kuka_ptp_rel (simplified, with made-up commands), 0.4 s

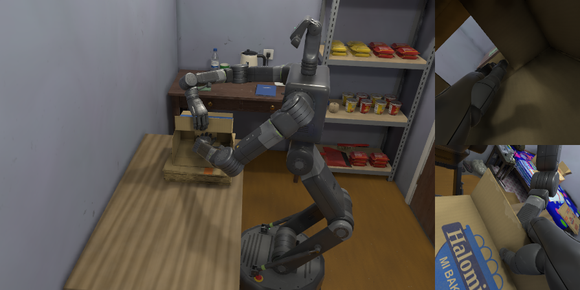R joints 80 15 -80 67 115 -89 -84, 450 -1 244, -1 0 -100, -71 70 1, 0, tips 21 53 120, 21 67 124, 7 57 126, -12 54 119, -27 61 109. L joints 46 14 -74 67 106 -29 -67, 452 -115 37, 8 -42 -91, -16 89 -42, 30, tips 56 -104 74, 27 -144 97, 4 -154 101, -18 -145 98, -39 -120 89. Torso joints 341. Base. Camera 10 1470 1042, 20 -84 -51, -97 -25 3

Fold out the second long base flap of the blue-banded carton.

L: PTP_REL {A1 -2.48, A2 5.82, A3 3.29, A4 5.01, A5 4.33, A6 -2.44, A7 -5.31}
L: GRIP(29.5)
